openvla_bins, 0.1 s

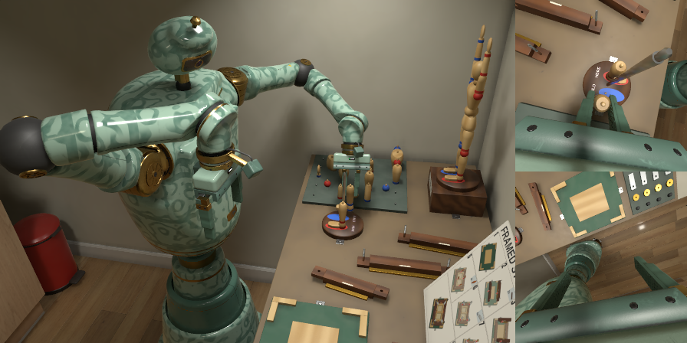R -66 84 889, 7 84 54, -39 52 -76, 110. L 292 65 1418, -2 99 11, -98 -4 21, 23. Base. Camera 953, -7 -84 -54

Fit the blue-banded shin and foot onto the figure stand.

128 128 128 128 128 128 255 128 128 128 128 128 128 1 128 128 128
